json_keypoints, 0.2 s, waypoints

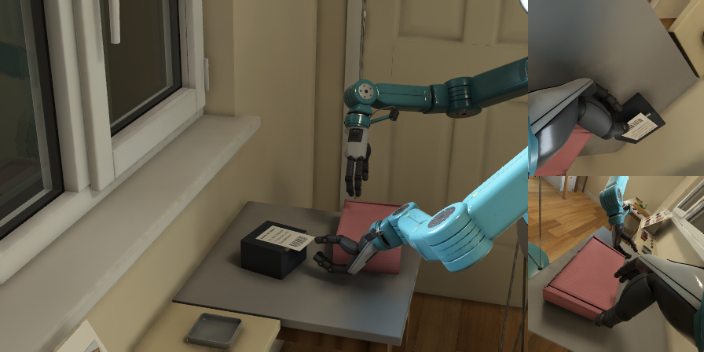R 525 -129 129, -10 -1 -99, 7 100 -1, 81, tips 15 -1 125, 21 95 126, 4 95 126. L 565 131 74, 97 -23 -1, 1 2 100, 26, tips 15 -26 125, 21 -67 126, 4 -67 125. Base. Camera 255 1615 890, 26 -88 -39, -96 -28 0
{"right": {"points": [536.9, -128.1, 248.3, 521.4, -179.7, 129.7, 528.0, -78.6, 128.2], "thumb": [15.0, -1.2, 124.5], "index": [21.1, 95.4, 125.6], "middle": [3.8, 94.7, 125.7]}, "left": {"points": [448.5, 159.1, 74.2, 565.6, 132.0, 96.5, 565.0, 130.9, 50.6], "thumb": [15.3, -26.3, 124.6], "index": [20.8, -67.4, 125.7], "middle": [4.4, -67.1, 125.5]}, "base": [0.0, 0.0, 0.000]}

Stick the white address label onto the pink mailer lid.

{"right": {"points": [537.7, -134.0, 249.5, 526.4, -184.8, 130.1, 528.6, -83.7, 129.7], "thumb": [15.0, -1.3, 124.5], "index": [21.0, 95.7, 125.6], "middle": [3.7, 94.9, 125.7]}, "left": {"points": [451.5, 159.2, 72.3, 567.7, 129.6, 95.8, 567.8, 129.5, 49.6], "thumb": [14.8, -25.8, 124.8], "index": [20.8, -67.2, 126.1], "middle": [4.4, -67.2, 125.5]}}
